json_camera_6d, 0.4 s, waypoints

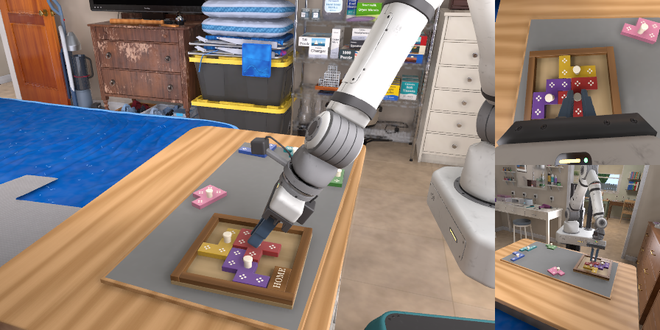R 17 124 712, -50 73 47, 24 -40 88, 14. Camera 462, 0 -91 -42
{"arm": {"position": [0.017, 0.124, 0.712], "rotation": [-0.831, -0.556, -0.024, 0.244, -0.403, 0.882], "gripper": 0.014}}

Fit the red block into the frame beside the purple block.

{"arm": {"position": [0.018, 0.128, 0.714], "rotation": [-0.830, -0.557, -0.023, 0.245, -0.402, 0.882], "gripper": 0.000}}
